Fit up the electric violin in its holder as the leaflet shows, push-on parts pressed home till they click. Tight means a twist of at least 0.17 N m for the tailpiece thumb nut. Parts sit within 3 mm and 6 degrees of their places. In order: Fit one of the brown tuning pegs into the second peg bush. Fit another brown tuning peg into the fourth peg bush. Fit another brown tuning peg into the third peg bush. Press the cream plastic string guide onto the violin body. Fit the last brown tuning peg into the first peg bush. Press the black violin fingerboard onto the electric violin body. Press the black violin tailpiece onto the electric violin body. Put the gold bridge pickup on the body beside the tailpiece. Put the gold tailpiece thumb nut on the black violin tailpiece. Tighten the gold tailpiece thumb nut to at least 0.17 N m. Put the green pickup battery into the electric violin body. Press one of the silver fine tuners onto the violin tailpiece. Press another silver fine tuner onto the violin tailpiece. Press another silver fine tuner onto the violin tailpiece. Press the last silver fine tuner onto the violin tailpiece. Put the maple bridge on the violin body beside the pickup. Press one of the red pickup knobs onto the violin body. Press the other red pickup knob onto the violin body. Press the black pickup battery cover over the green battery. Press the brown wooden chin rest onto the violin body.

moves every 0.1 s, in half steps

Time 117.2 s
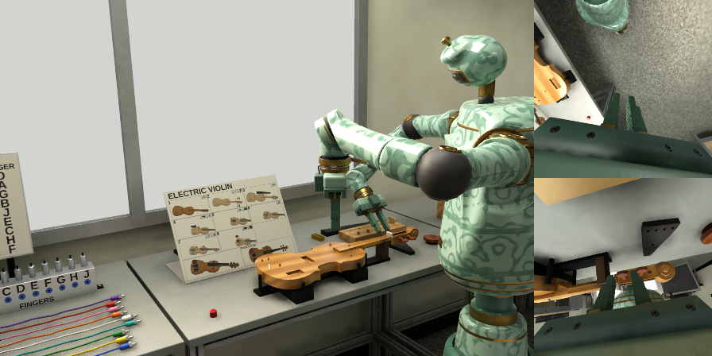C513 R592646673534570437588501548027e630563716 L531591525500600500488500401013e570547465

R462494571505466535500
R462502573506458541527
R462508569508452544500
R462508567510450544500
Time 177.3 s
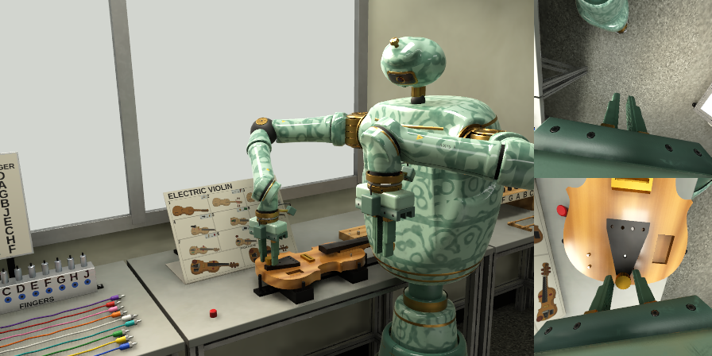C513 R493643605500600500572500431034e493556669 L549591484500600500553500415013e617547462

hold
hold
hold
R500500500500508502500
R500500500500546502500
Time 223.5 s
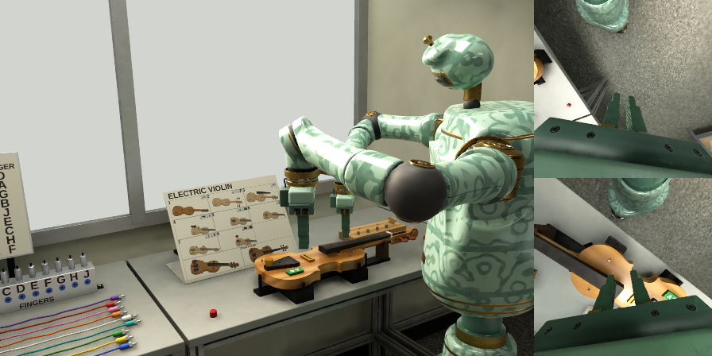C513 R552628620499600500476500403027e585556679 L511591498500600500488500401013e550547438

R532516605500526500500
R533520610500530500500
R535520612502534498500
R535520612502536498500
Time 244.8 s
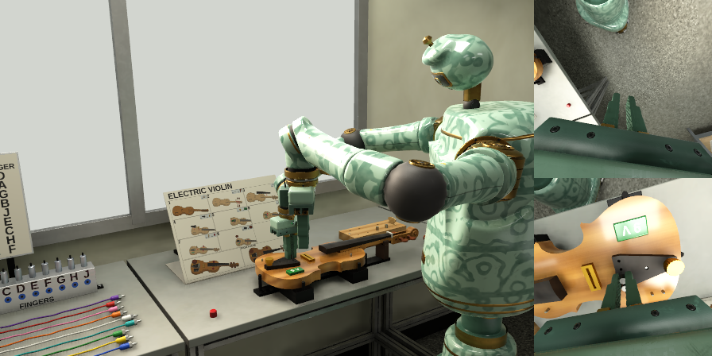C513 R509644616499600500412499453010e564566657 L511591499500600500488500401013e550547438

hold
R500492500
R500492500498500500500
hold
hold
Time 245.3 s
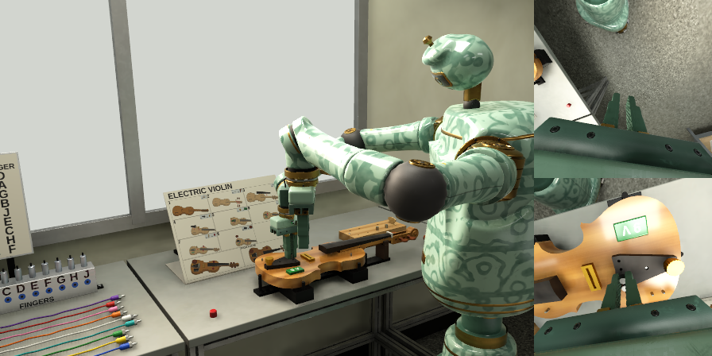C513 R509644616500600499412499453010e564566657 L511591499500600500488500401013e550547438

R500498500
R500500500
R502500500
R502498500500500500510
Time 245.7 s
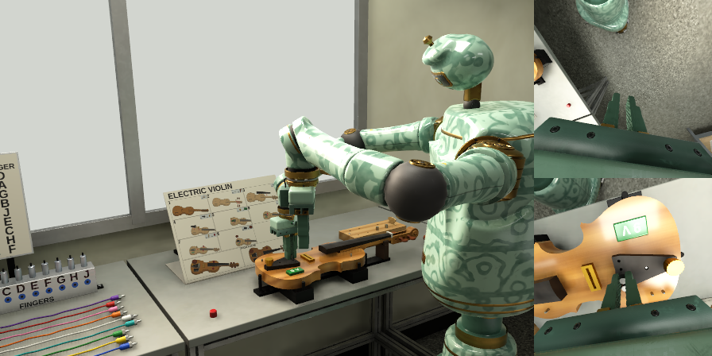C513 R509644616500600499412499453010e564566657 L511591499500600500488500401013e550547438

R502498500500500500506
hold
hold
R502496500
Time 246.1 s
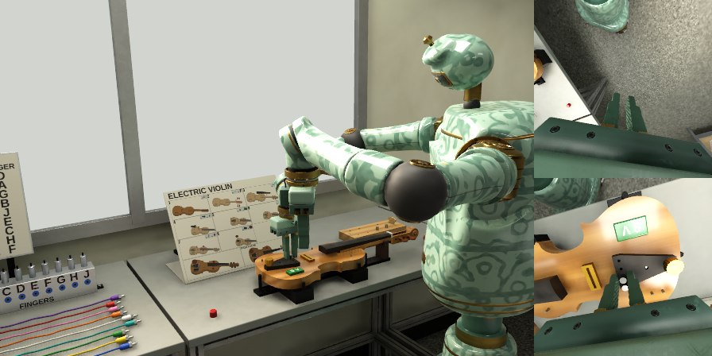C513 R509644616499600499412499453016e564566657 L511591499500600500488500401013e550547438

R502478500
R505458505498502500500
R521454523498506498500
R542460546500510498500
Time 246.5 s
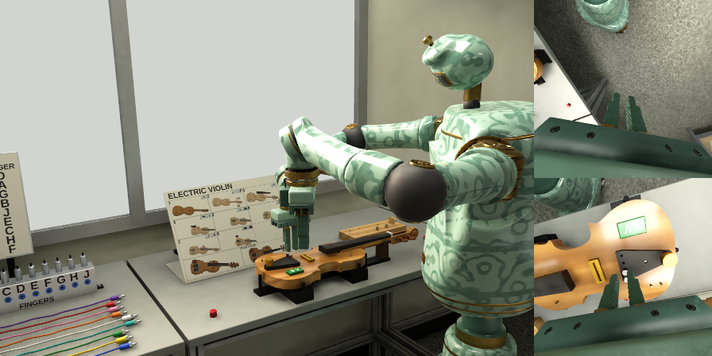C513 R511637618500600498411499455016e566562661 L511591498500600500488500401013e550547438

R563472567500514498500
R575480583500520500511
R582486590500524500500
R584488590500528498500
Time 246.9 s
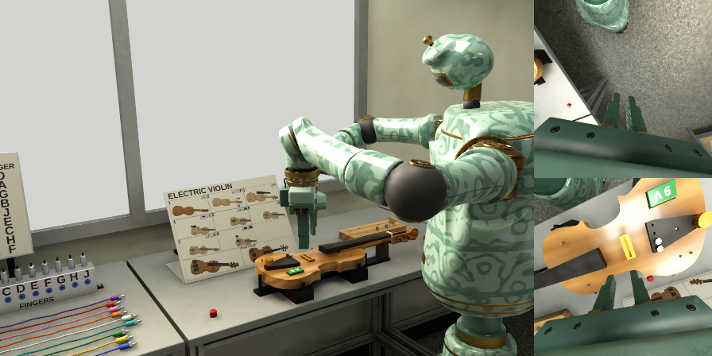C513 R525632634499600499406499467027e582558677 L511591499500600500488500401013e550547438

R584492590500530498500
R584494590500530498500
R584496590501532496500
R584498592501534496500
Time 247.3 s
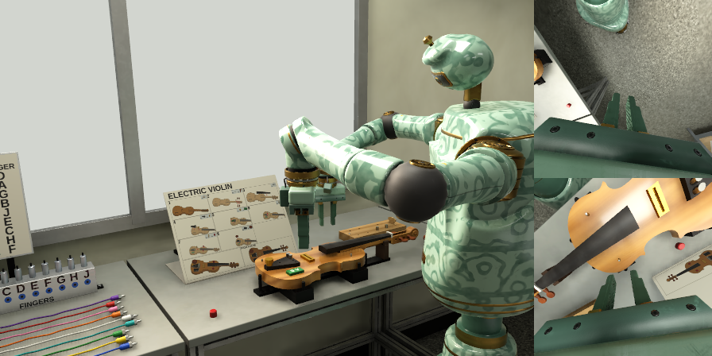C513 R543631654500600498401499489027e604557688 L511591499500600500488500401013e550547438

R584500592500534498500
R584500592502534498500
R584502590502532498500
R584506590500532498500
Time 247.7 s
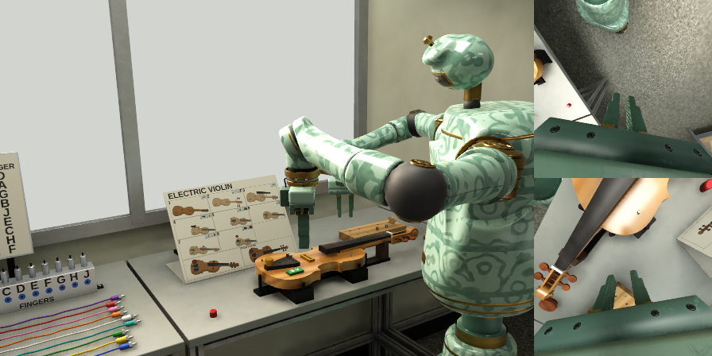C513 R561631673500600499401500514027e628557692 L512591499500600500488500401013e550547438

R584514590500532498500
R583520588502532498500
R581528588502530498500
R581534586502526498500e558502486
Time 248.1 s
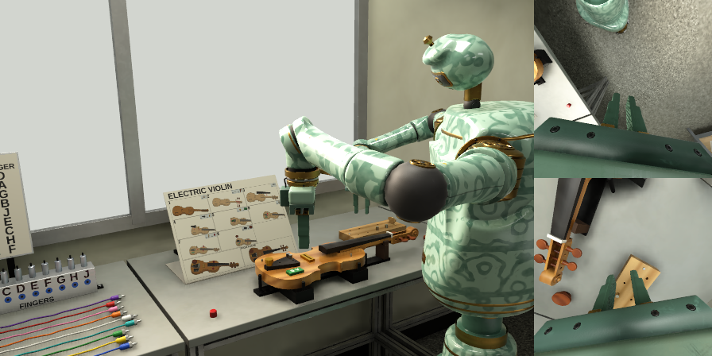C513 R578636693500600499407500537027e646556689 L512591499500600500488500401013e550547438

R574536579502522498500e548506487 Le500504500
R567534572502520500500
R553532558500516500500
R541534542500510498500
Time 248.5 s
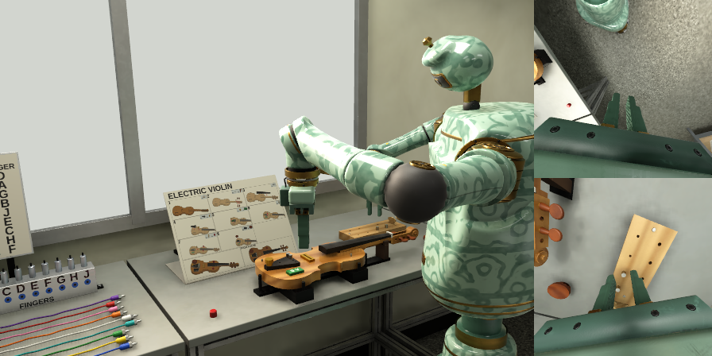C513 R593643708500600499413501550027e654557687 L512591499500600500488500401013e550548438

R521528521
R507522507502502500500
R502514500
R500506500
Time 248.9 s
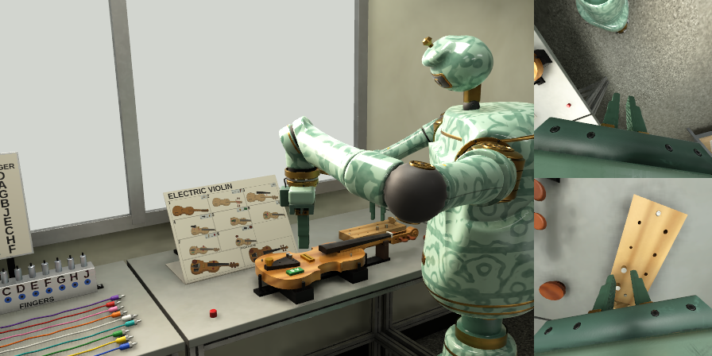C513 R595649711501600499415501552027e653557687 L511591499500600500488500401013e550548438

hold
hold
hold
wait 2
R500522500500500502500
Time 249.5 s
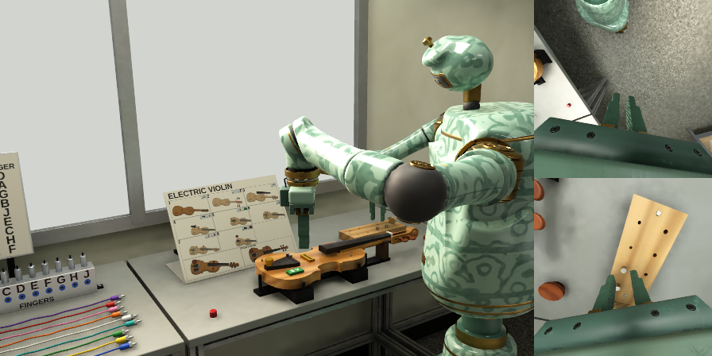C513 R595649711500600500415500552027e653557688 L512591499500600500488500401013e550548438

R498542500499502504500
R498542500
R500532500
R502518500
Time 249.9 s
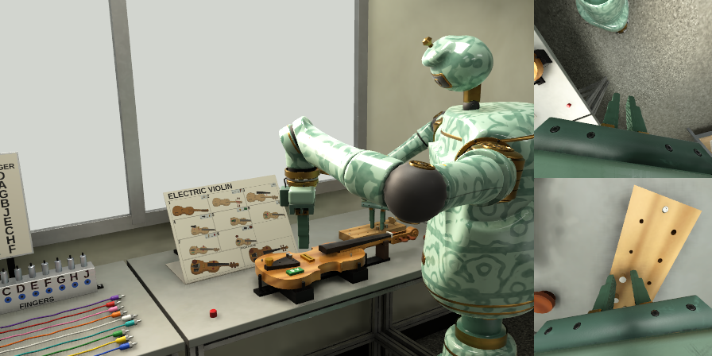C513 R595658711499600499415500553027e648558689 L511591499500600500488500401013e550548438

hold
hold
R500498500502500500473
hold
R500500500500500500500
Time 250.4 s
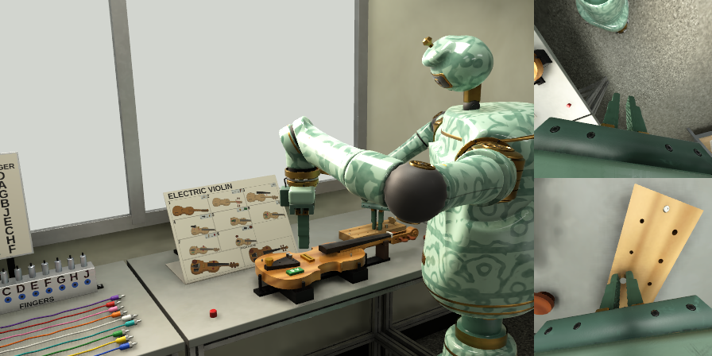C513 R595658711499600500415499553010e648558689 L511591499500600500488500401013e550548438

hold
hold
hold
R502484500
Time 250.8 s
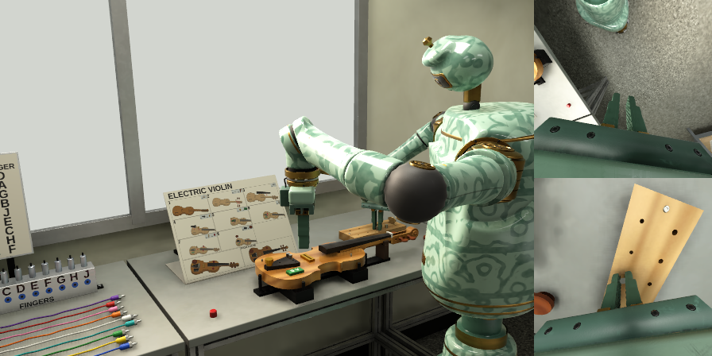C513 R595658711499600500415499553010e648558689 L511591499500600500488500401013e550548438

R500466498
R497452494
R490446486500498500500
R467444463500490500500
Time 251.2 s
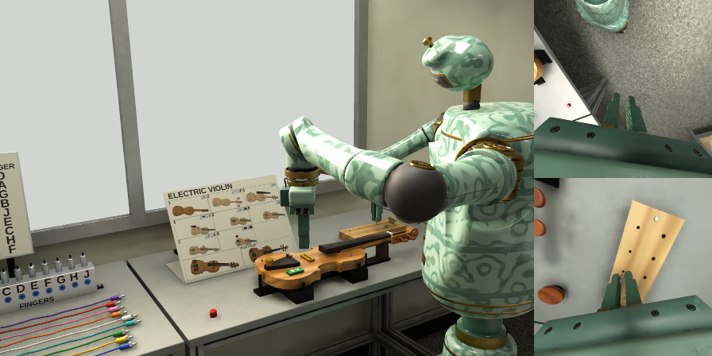C513 R593647709498600500414499552010e653557688 L512591499500600500488500401013e550548438

R446446438500484500500
R432450422498480498500
R427454417498476498500
R425460415500474500500
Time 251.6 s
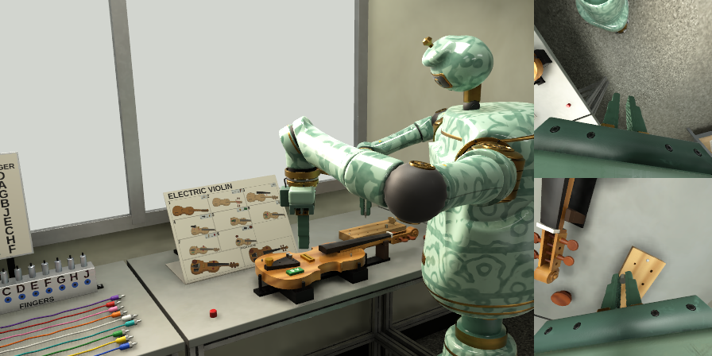C513 R579637692499600500407499537010e648556689 L511591499500600500488500401013e550548438

R426464411500472500500
R424472411498470500500
R424482411498468500500e412502512
R422490408500468500500e400496504
